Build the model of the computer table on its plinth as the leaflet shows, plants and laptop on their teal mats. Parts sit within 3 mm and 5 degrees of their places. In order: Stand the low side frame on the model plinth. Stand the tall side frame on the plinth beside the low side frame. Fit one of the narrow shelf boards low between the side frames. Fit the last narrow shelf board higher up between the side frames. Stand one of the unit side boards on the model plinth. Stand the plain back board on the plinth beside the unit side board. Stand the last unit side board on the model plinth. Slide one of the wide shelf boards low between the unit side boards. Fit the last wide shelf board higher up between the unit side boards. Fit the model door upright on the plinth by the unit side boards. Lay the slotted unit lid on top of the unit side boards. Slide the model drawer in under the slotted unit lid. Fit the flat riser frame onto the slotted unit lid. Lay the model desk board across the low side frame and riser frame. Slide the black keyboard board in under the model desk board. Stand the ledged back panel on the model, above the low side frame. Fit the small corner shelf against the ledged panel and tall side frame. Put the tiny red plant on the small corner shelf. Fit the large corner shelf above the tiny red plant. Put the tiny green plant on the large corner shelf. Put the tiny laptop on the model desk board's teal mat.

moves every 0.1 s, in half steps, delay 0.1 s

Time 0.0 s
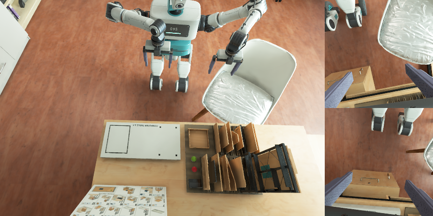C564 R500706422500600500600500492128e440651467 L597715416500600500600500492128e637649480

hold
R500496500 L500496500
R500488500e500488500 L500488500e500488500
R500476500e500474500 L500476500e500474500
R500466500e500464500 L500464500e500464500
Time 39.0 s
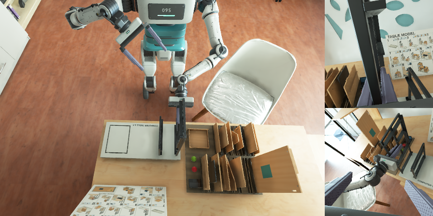C564 R496653386565566463424555465128e397646445 L530710319497526403400500503010e589689433

L499510502
L500510500
L500510500
L500508500
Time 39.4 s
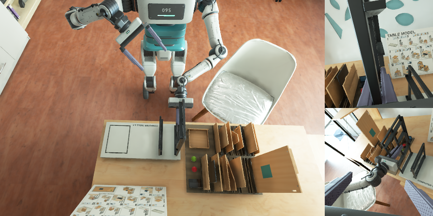C564 R496653386565566463424555465128e397646445 L530712319497526403400500503010e588690434

L500510500
L500510500
L500508500
L500506500
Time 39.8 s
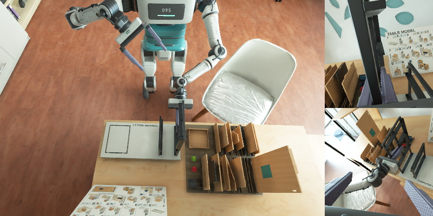C564 R496653386565566463424555465128e397646445 L529715319497526403400500503010e587691434

L501504503
L501504503
L500500500
hold
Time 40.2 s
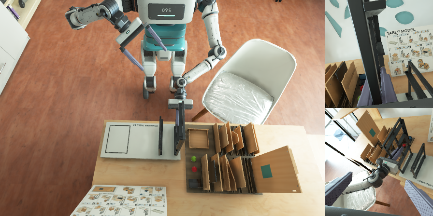C564 R496653386565566463424555465128e397646445 L530716319497526403400500503010e587691434

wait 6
L500498500500500500510
hold
hold
hold
hold
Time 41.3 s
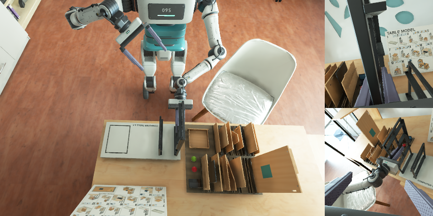C564 R496653386565566463424555465128e397646445 L529716319497526403400500503020e587691434

hold
hold
hold
hold
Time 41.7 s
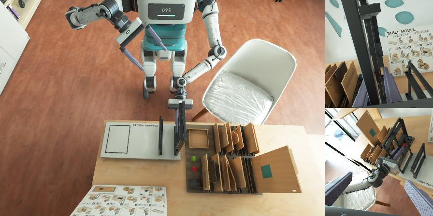C564 R496653386565566463424555465128e397646445 L529716319497526403400500503020e587691434

hold
hold
L501502498
hold
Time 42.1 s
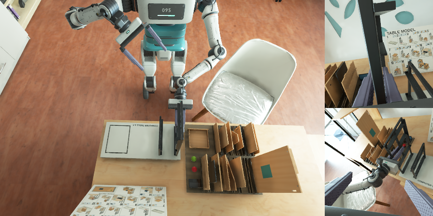C564 R496653386565566463424555465128e397646445 L529716319497526403400500503020e587691434

hold
hold
L501496514
L500492531
L503488550
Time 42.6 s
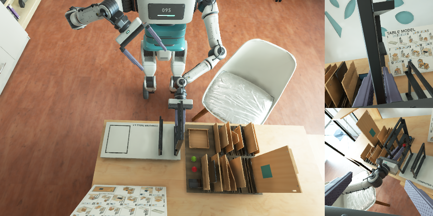C564 R496653386565566463424555465128e397646445 L530716320497526403400500503020e588691435

L502484567
L503480574
L502478578
L503478581
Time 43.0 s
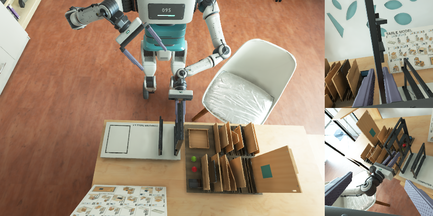C564 R496653386565566463424555464128e397646445 L530712334497526403400500503020e596693438

L506480580500500500500
L515492569502502501500
L529508552502504501500
L552530531503510502500
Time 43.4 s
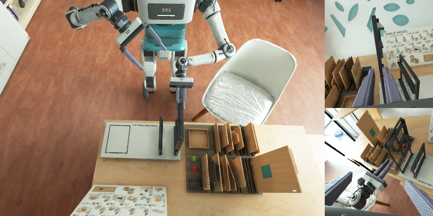C564 R496653386565566463424555464128e397646445 L532709351496526404400500504020e604695443

L568552510505514503500
L581566497505514503500
L588574492502512504500
L590576493497506505500
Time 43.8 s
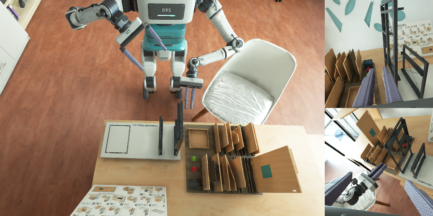C564 R496653386565566463424555464128e397646445 L543717355488529405401498511020e620693454

L589576495491500507500
L590578498487496506500
L591580500483492506500e501542549
L587580506480488502500e488546539
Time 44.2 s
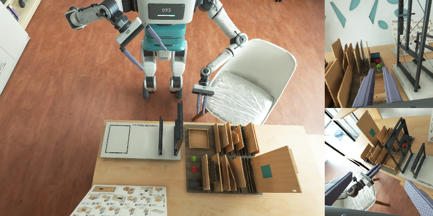C564 R496653386565566463424555464128e397646445 L566736354485523404401494514020e628697468

L584578508478488498500e478546529
L580576510480488495500
L572568513482490494500
L554552511484492495500
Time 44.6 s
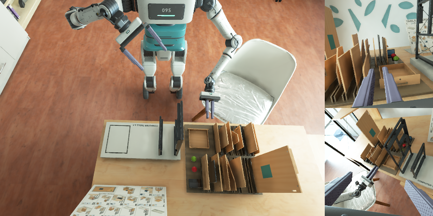C564 R496653386565566463424555465128e397646445 L585754356493508401400496507020e624706475

L535534507490494497500
L517516503497496498500
hold
hold
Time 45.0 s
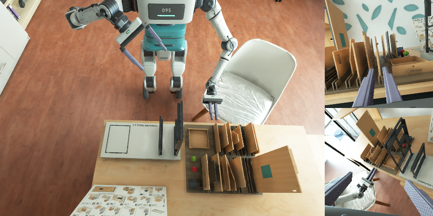C564 R496653386565566463424555465128e397646445 L594763357497500400400499503020e619711474

hold
hold
L499500486
L499500471
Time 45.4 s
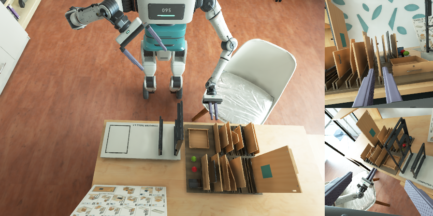C564 R496653386565566463424555464128e397646445 L594763357498501400400500502020e619711474

L497500459498500499500
L495502453
L496500456
L500500465
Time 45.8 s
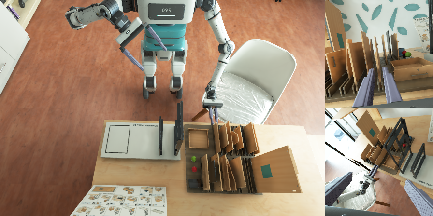C564 R496653386565566463424555465128e397646445 L593763348497500400400500503020e614712469

L499502478
L500500488
hold
L501500498
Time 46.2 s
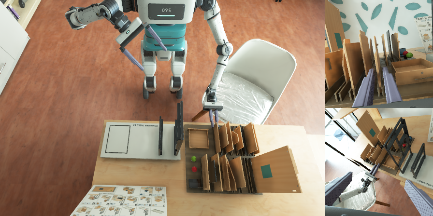C564 R496653386565566463424555465128e397646445 L593763343497500400400500503020e610712464

L500500500500500500480
L500500500
hold
hold
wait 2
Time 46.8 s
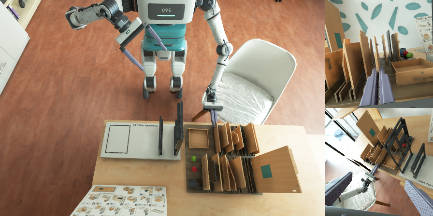C564 R496653386565566463424555465128e397646445 L593763343497500400400500503004e610712464

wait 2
L500486500
L500470500
L499450502
L500438504499500497500
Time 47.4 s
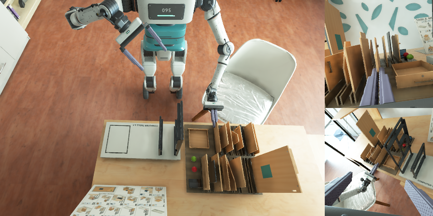C564 R496653386565566463424555465128e397646445 L593760343498500400400500502004e613711465

L492442516501498487500
L485458533503496476500
L477484554506492462500e526492530
L471502569507490449500e517498526
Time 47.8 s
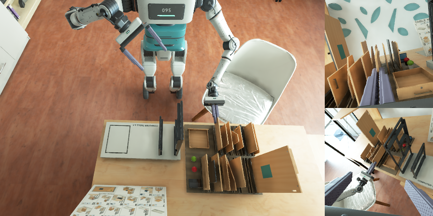C564 R496653386565566463424555464128e397646445 L592748347500503400400510501004e622707472

L464514579509488442500e506508525
L465520582510486441500
L467520583509488438500
L466520584509488438500
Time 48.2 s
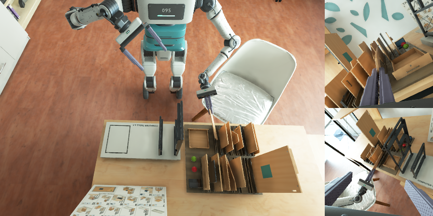C564 R496653386565566463424555465128e397646445 L584750364511508401413549494004e624708477

L464518583511488439500
L462516582511486439500
L464516583511486439500
L464516583511488439500
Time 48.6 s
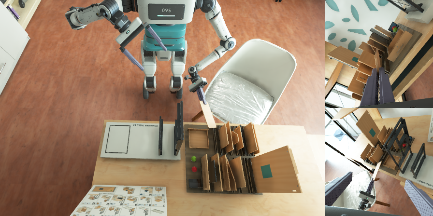C564 R496653386565566463424555465128e397646445 L577755383525508404446584493004e618715482

L466516580509488442500
L470514573508488447500
L477510554507492460500e465520507
L484506535505494475500
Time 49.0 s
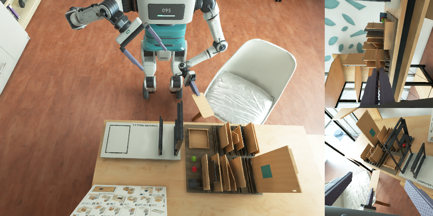C564 R496653386565566463424555465128e397646445 L570758399535503407483598496004e608723486

L492504516503496488500
L497502505500500496500
hold
hold
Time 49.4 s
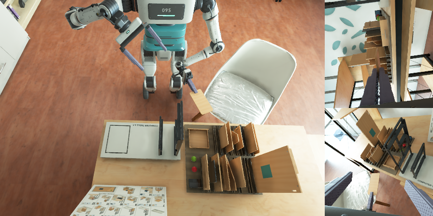C564 R496653386565566463424555464128e397646445 L567759406539500408500600500004e605725486

B501500496
L500498500 B501500485
B500500469
R497500501 B499500454
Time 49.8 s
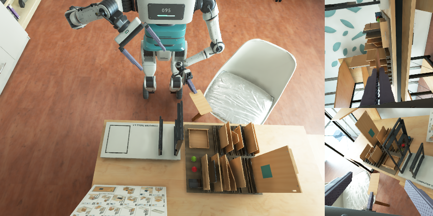C564 R495653386565566462424555465128e395646447 L566759405538500407500600500004e605725484

R496498502 L497498501 B500500443
L498500499 B500500436
R498500499 B500500433
B500500434
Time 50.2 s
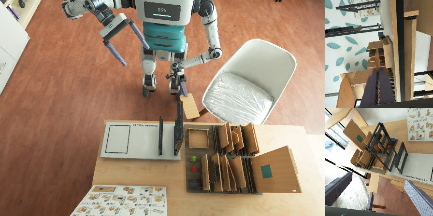C564 R472653391557566451419555479128e386646468 L546759397521500402500600500004e598725469

B500500440
B500500450
B500500463
R503500499 B500500479
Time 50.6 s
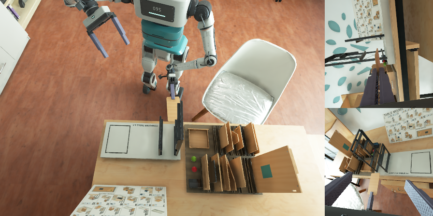C564 R450653400547566442417555495128e379646492 L523759392503500400500600500004e588725453

L502500501
R504500498
hold
hold
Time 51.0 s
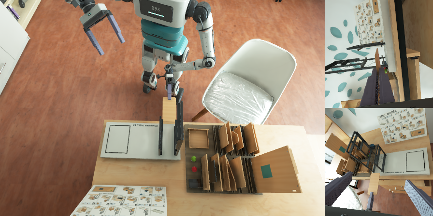C564 R446653402545566440416555498128e379646496 L519759392499500400500600500004e586725451

hold
L499500497
L497502493
L495502485500502500500
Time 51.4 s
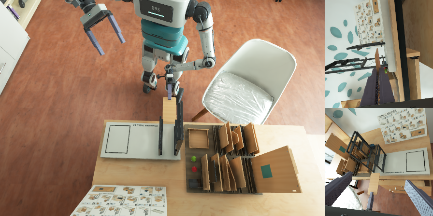C564 R446653402545566440416555498128e379646496 L519759392499500400500600500004e586725451

L493502477
L494502466
L495504457
L497504450500502500500
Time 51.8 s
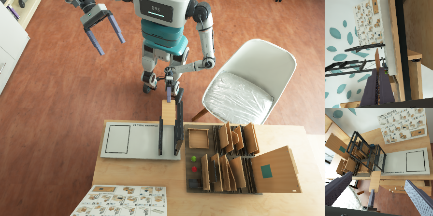C564 R446653402545566440416555498128e379646496 L518760386498500400500600500004e585724449

L497502442
L499502432
L499502427
L498504425
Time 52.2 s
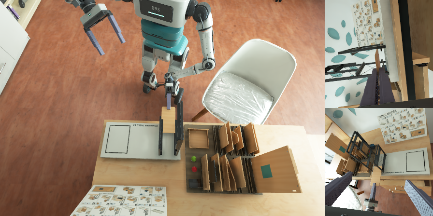C564 R446653402545566440416555498128e379646496 L517760372497499400500600499004e584723444

L498504422
L498504422
L497502424
L497502431
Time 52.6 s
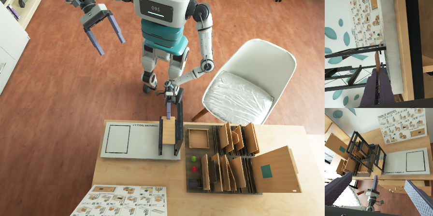C564 R446653402545566440416555498128e379646496 L517761354497499400500600499004e580720438

L497502442
L500504458
L500504472
L500502484
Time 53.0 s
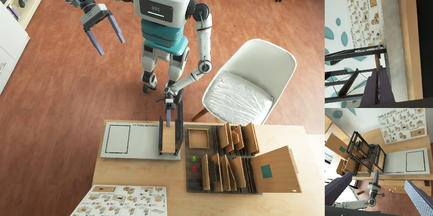C564 R446653402545566440416555498128e379646496 L517762343497500400500600500004e575719434

L500502493
hold
L500500500
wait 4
L499498502
hold
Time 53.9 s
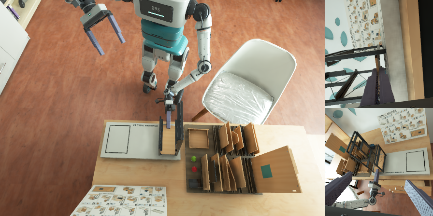C564 R446653402545566440416555498128e379646496 L517763341497500400500600500004e574719433

L502500501
hold
hold
L500500500500500500510
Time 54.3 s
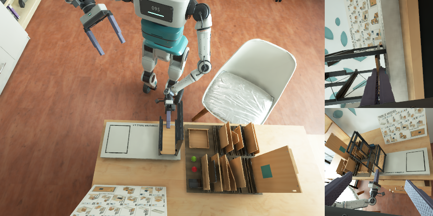C564 R446653402545566440416555498128e379646496 L517762341497500400500600500004e574719434

hold
hold
hold
L501500503
L501500514
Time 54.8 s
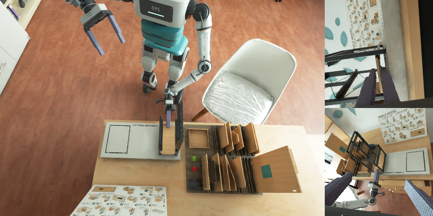C564 R446653402545566440416555498128e379646496 L517762341497500400500600500014e574719434

L501500529
L502500548502500501500
L505500561501498505505e521506515
L513504564506494517500
